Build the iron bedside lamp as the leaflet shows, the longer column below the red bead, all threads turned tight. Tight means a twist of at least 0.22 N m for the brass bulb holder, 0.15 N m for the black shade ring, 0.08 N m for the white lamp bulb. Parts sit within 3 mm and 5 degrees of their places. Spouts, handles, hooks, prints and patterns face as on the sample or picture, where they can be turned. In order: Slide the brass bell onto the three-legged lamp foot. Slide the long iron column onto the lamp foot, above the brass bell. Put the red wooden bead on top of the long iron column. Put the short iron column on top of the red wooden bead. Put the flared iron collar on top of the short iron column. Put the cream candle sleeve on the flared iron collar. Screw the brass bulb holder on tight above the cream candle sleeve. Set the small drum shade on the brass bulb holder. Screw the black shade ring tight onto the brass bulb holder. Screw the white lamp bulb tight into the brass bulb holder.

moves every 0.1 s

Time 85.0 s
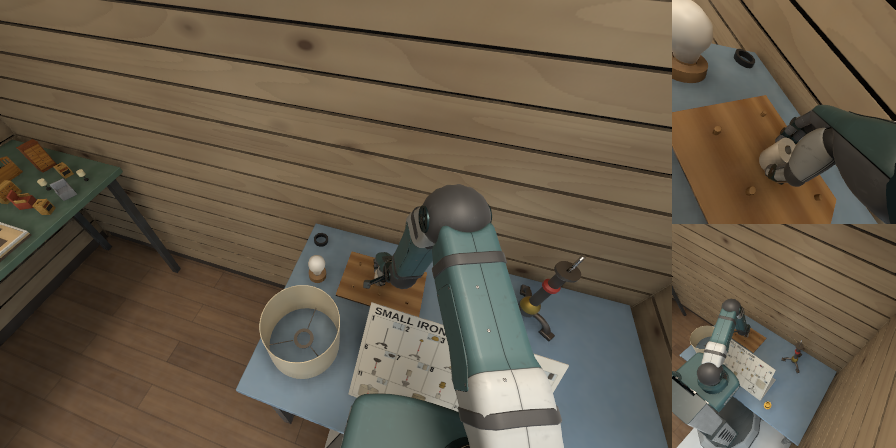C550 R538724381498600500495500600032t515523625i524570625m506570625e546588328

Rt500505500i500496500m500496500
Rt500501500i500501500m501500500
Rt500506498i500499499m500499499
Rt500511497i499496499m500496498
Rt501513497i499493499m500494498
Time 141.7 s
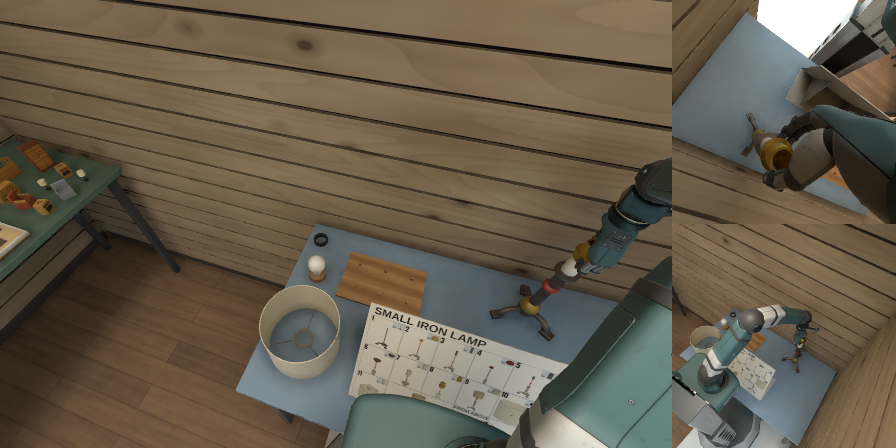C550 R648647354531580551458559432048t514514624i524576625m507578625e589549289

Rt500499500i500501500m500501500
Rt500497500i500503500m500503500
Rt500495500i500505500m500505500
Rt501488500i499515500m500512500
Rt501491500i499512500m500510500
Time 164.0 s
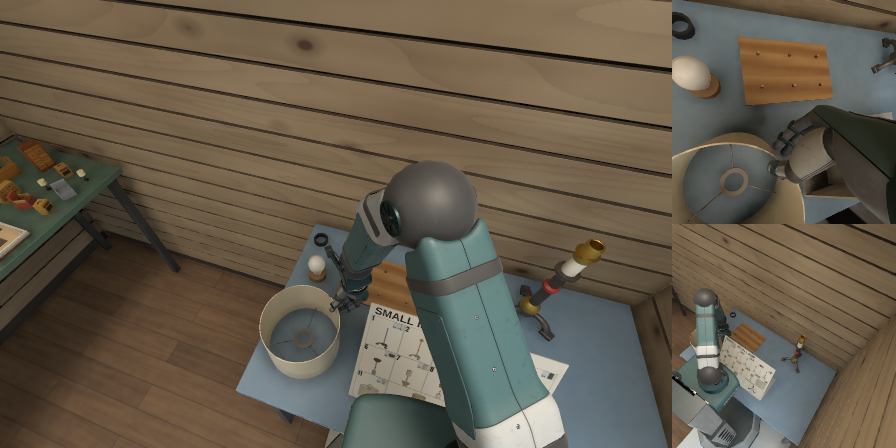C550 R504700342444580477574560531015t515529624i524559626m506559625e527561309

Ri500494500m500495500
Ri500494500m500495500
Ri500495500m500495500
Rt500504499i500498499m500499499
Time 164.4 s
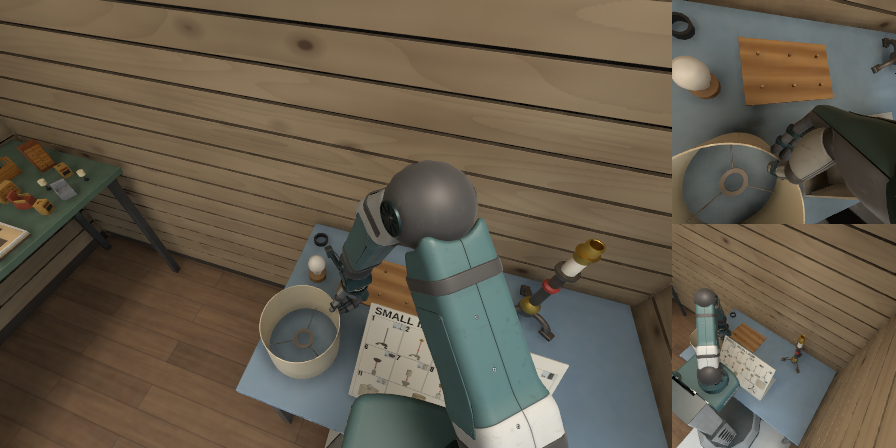C550 R504700342444580477574560531010t515528624i524553626m506553625e527561309

Rt500508498i499497498m500499498
Rt500505499i499499499m500500499
Ri499498499
R500499500
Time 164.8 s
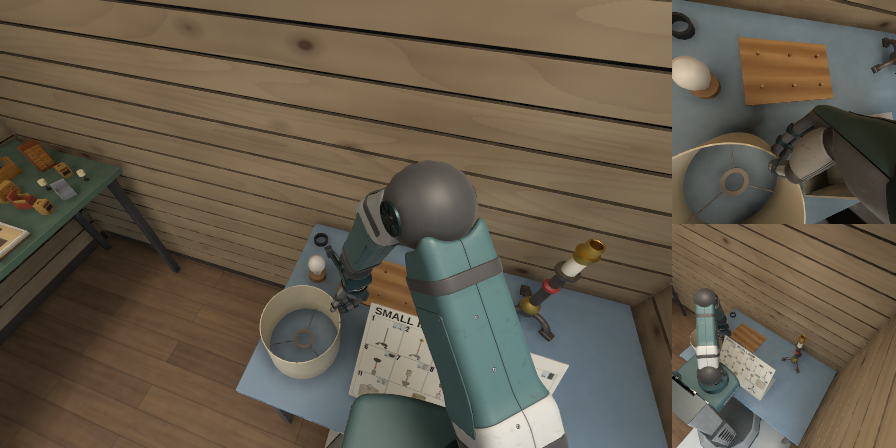C550 R504700342444580477574560531007t515531624i524553625m506552624e527561309

R500496500i500497499
R500492500
R500488500t500504500i499496499m500499500
R501482500
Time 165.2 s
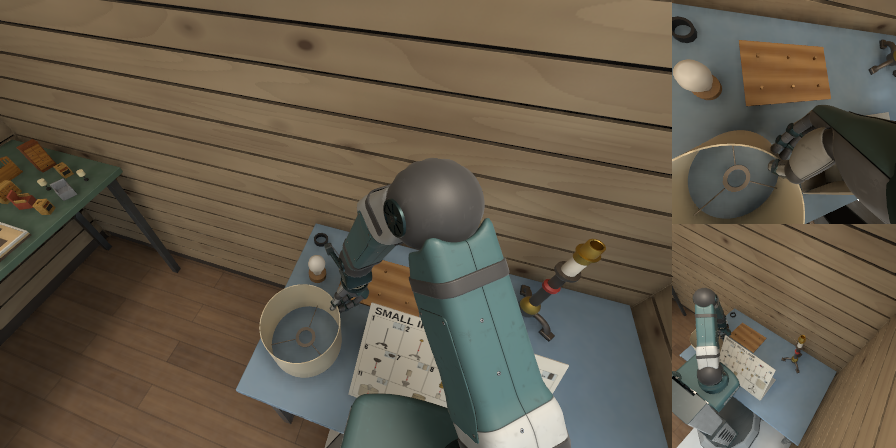C550 R504696343444580477574560531008t515530624i524553626m506553624e528559307

R503479501t501506499
R508477507500501500500t501508498m500498499
R515476512500504500500
R521477516500505500500m499497499
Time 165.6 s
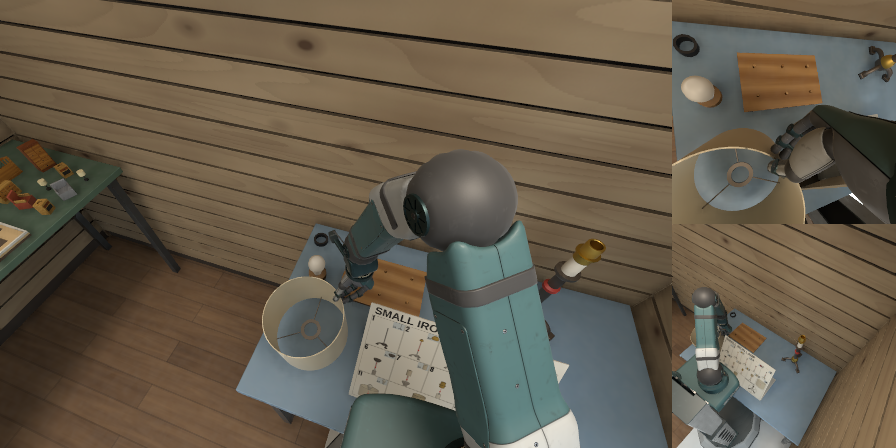C550 R507686345444580479575560529008t515530625i524553626m507553625e532552302

R523478517500506500500
R525479517500506500500
R526479517500506500500
R527480516499507500500
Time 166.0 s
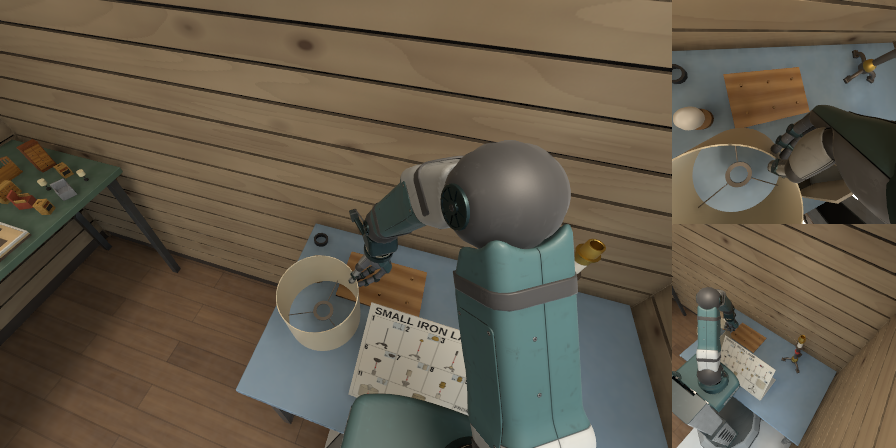C550 R518677353442580484577560522008t515530625i524553626m506553625e540548299

R528481515499507500500
R529481515500507500500
R529481514500507500500
R530482512500506500500
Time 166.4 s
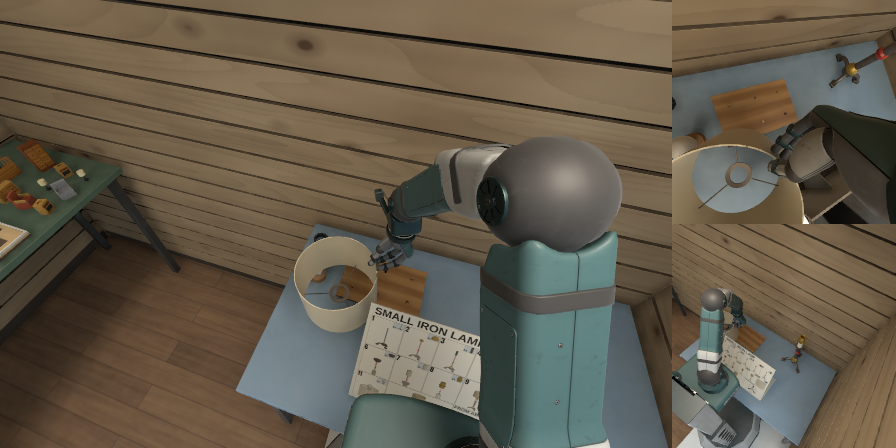C550 R530668360441580490579560513008t515530625i524553626m506553625e547545297

R530481512500506500500
R530482511500506500500
R531482510500507500500
R531482509500507500500
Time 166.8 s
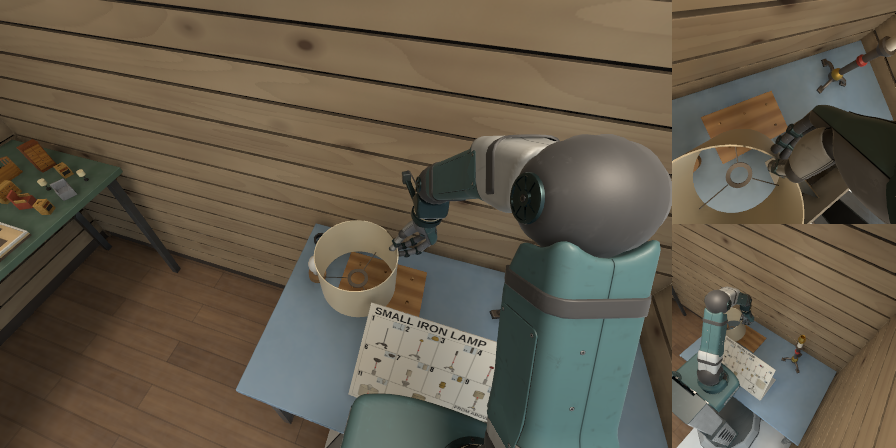C550 R543659365440580495580560506008t515530625i524553626m506553625e553543295

R531482509500506500500
R532482508500506500500
R532482506500506500500
R532482505500506500500
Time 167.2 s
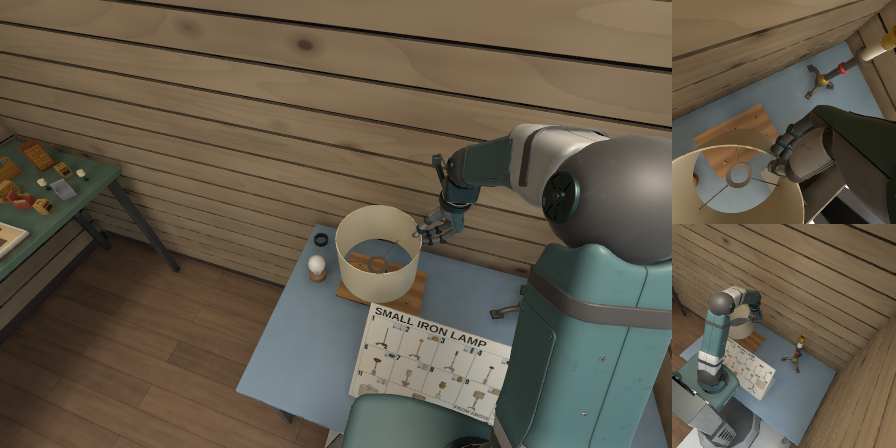C550 R555652368440580500580560499008t515530625i524553626m506553625e558542292

R532482504500506500500
R532482503500507500500
R533482503500507500500
R533482502500506500500
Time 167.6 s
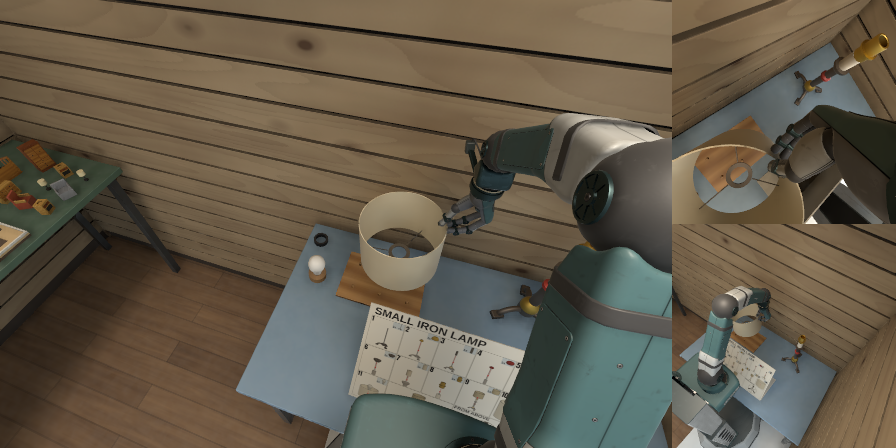C550 R571643370440580507579560490008t515530625i524553626m506553625e563541290

R533483500500506500500
R533483499500506500500
R533483499500506500500
R533483498500506500500
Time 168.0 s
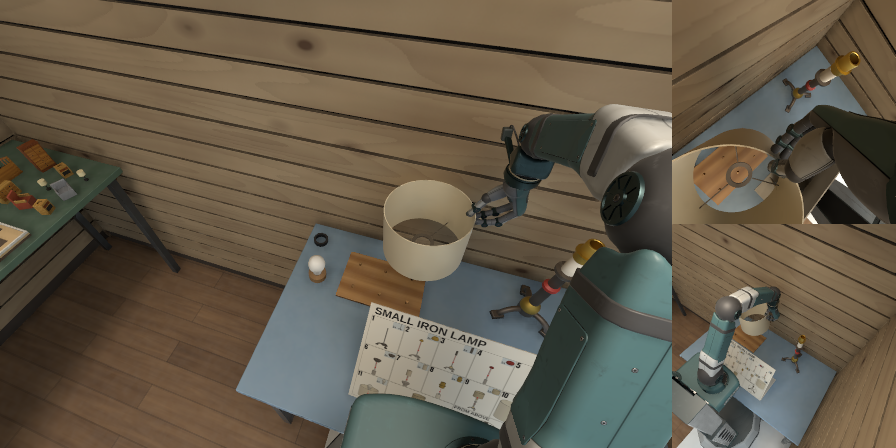C550 R586635370441580513578560483008t515530625i524553626m506553625e567540288

R533483497500506500500
R533482496500506500500m500496498
R533483495500506500500
R532483493500506500500
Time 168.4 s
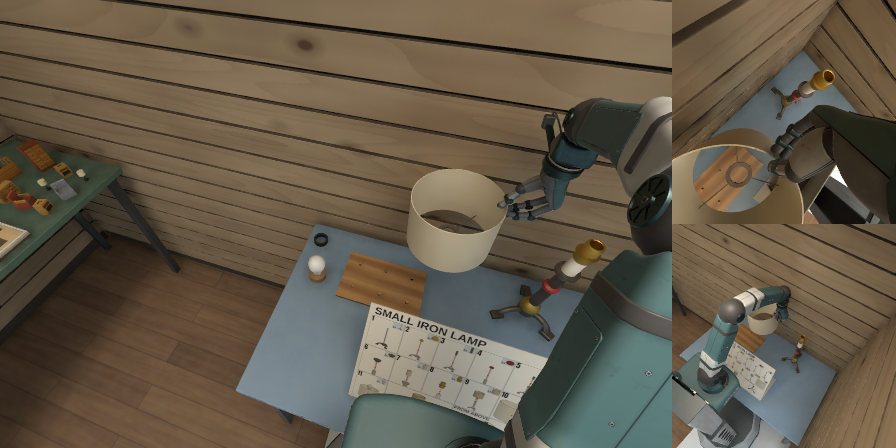C550 R600627369443580518576560476008t515530625i524553626m506553625e572540286

R532483492500506500500
R532483492500506500500
R532484492500506500500
R532484491500506500500
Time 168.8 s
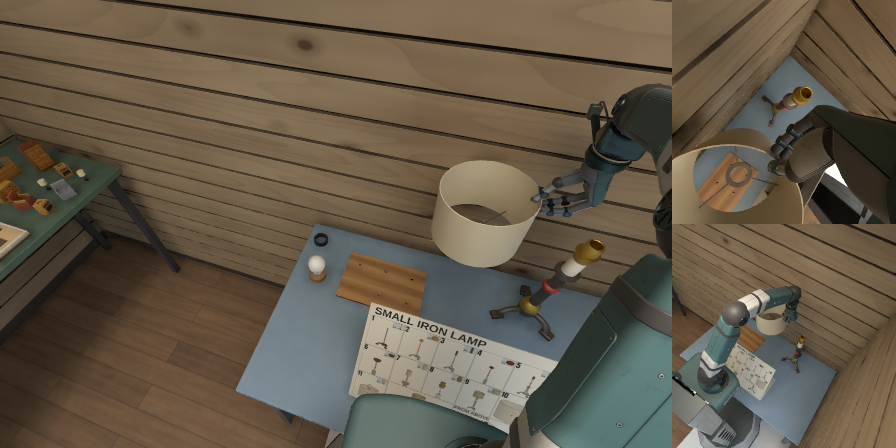C550 R614619366445580523574560469008t515530625i524553626m506553625e576541285

R532483489500506500500
R531483488500506500500
R531484487500506500500
R531484487500505500500
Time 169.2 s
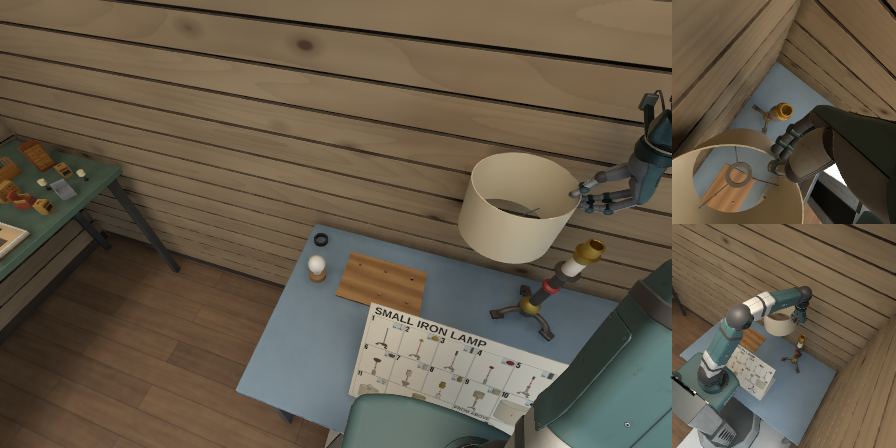C550 R628612361447580528571560463008t515530625i524553626m506553625e581542283

R531484486499505500500
R530484485500506500500
R529484484500506500500
R529484483500506500500
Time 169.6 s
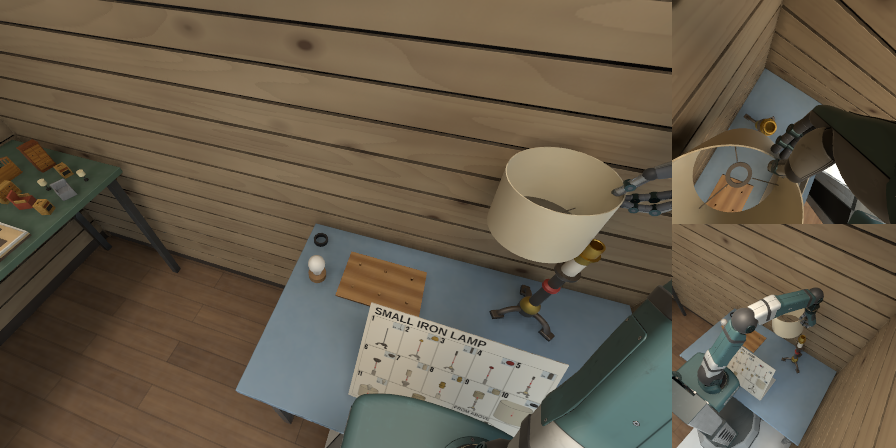C550 R642604355449580533567560457008t515530625i524553626m506553625e586543282

R529484482500506500500
R529485482500506500500
R528485481500505500500
R528487480500505500500
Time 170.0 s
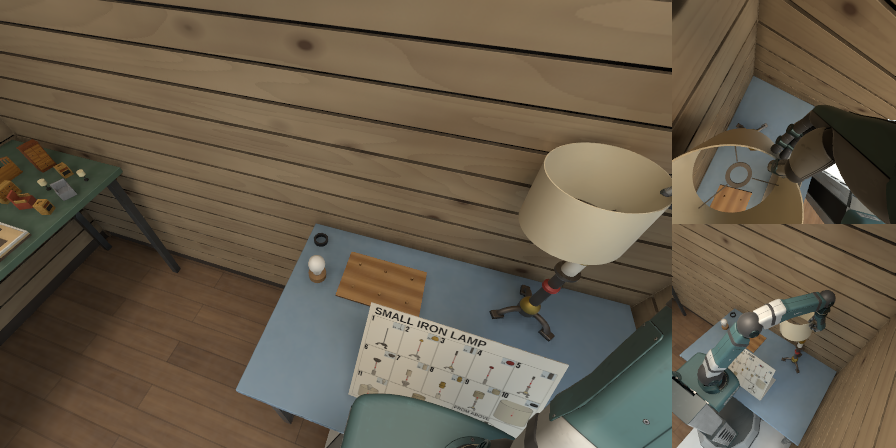C550 R654597347452580537563560451008t515530625i524553626m506553625e592545280

R528488478500506500500
R528492477500506500500
R526498478500505500500
R518512484500503501500
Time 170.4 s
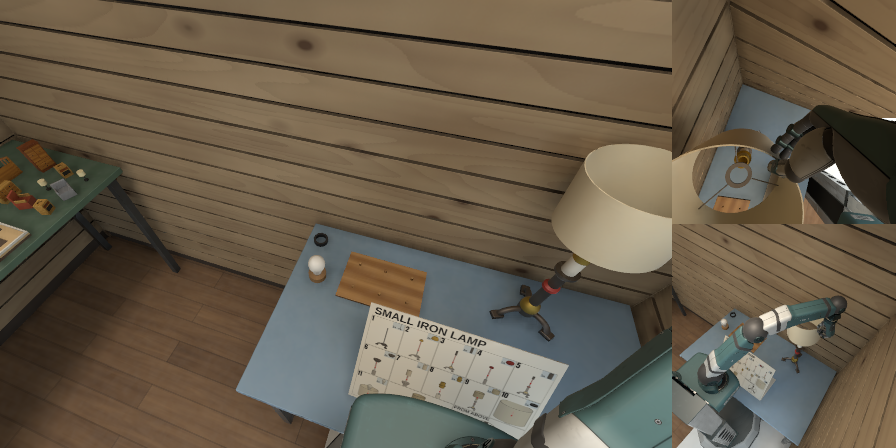C550 R667593338456580541559560446008t515530625i524553626m506553625e598548278

R509523492
R503518497500501500500
R500507499
hold
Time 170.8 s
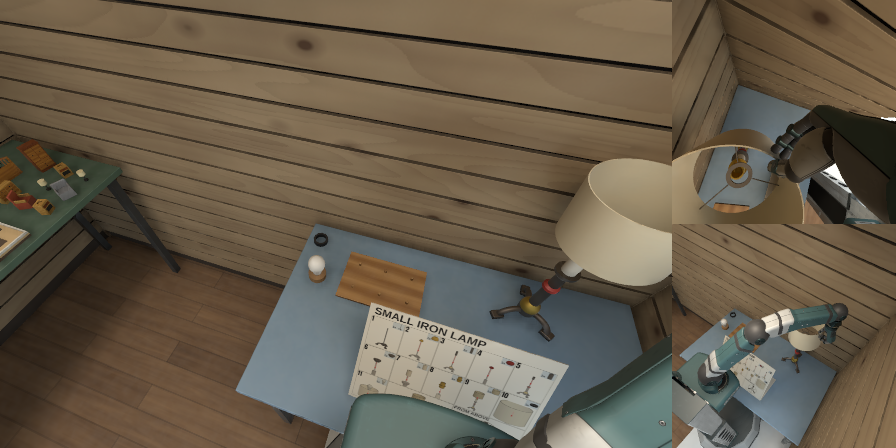C550 R669600336456580541558560445008t515530625i524553626m506553625e599549277

hold
R499511501
R499520500500499500500
R500520500
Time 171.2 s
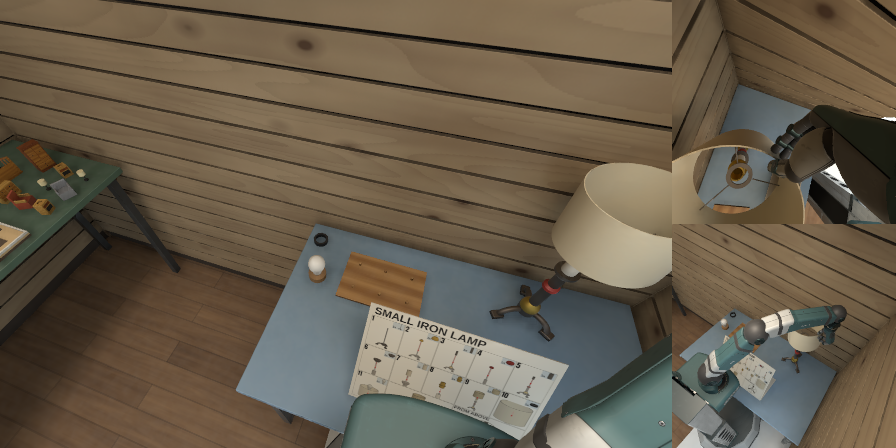C550 R669604336456580541558560445008t515530625i524553626m506553625e599548277

R501516499
R500512499
R500507500
hold
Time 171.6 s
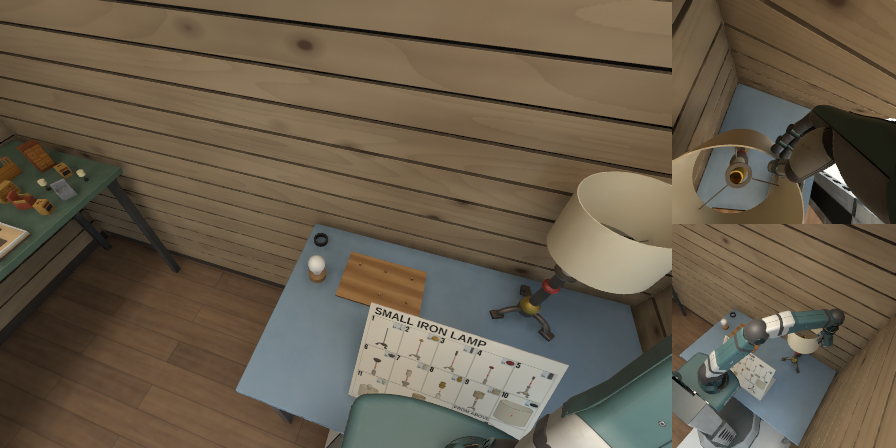C550 R669609336456580541558560446008t515530625i524553626m506553625e599549277

hold
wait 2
R499499500
R499498501500501501500
R499498501499502502500
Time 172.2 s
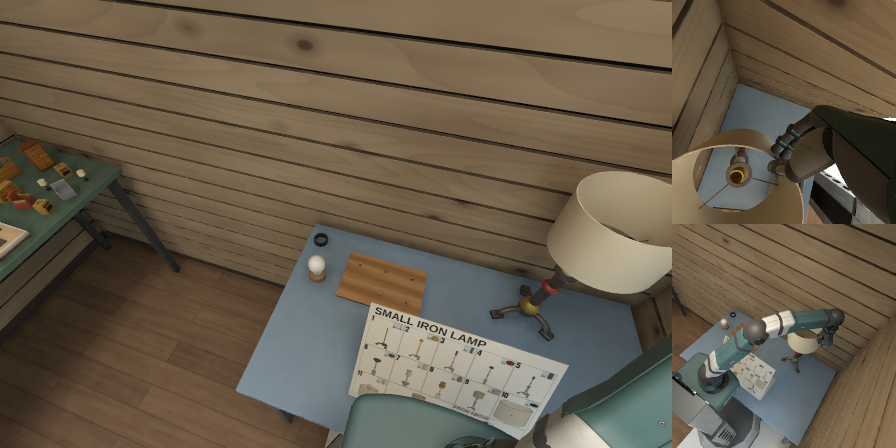C550 R669608336456580541558560445008t515530625i524553626m506553625e599549278

R499500501499502502500
R499501501500502501500
R499501501500502501500
hold
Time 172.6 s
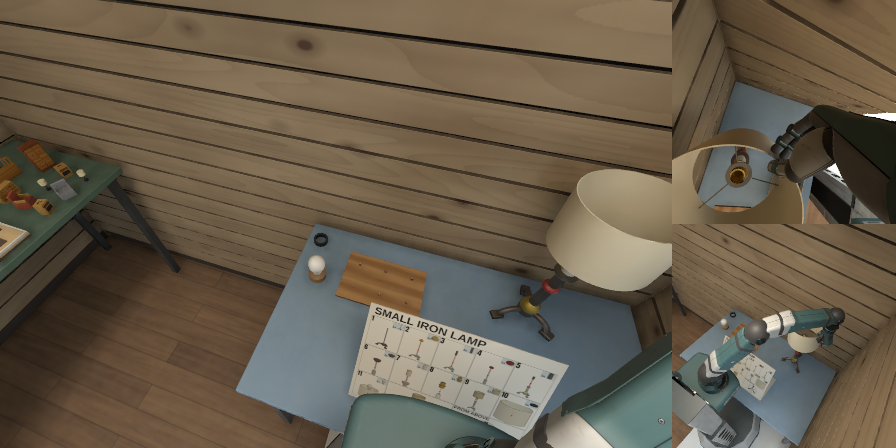C550 R669608337456580542555561443008t515530625i524553626m506553625e599549278

hold
hold
hold
hold
R500502498500501501500
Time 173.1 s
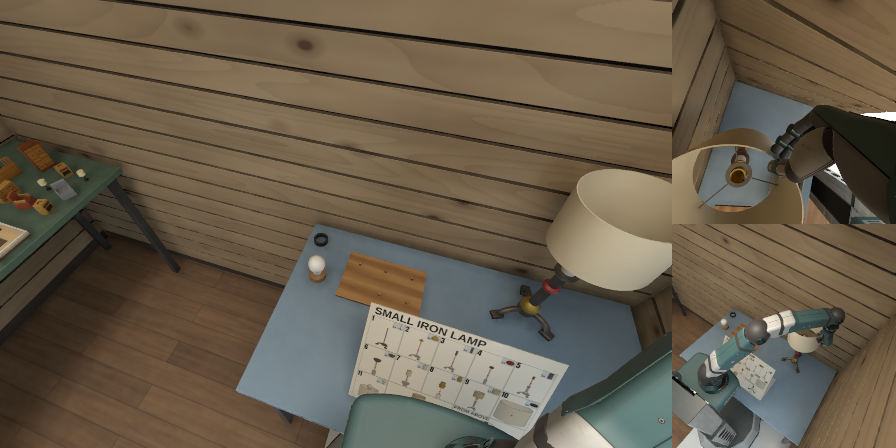C550 R669608337456580542555561442008t515530625i524553626m506553625e600550279

R500503497
R500504497
R499505498
R499506499t500508498i500498499
